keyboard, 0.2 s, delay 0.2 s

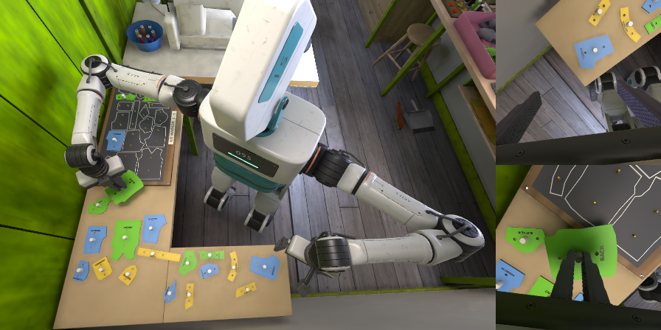R -402 878 283, 0 100 0, 86 0 51, 12. L 217 758 29, 0 100 0, -89 0 46, 128. Base. Camera 958, 8 91 40, 100 -9 0

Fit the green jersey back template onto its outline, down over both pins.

R> a4 w14 e15 x4
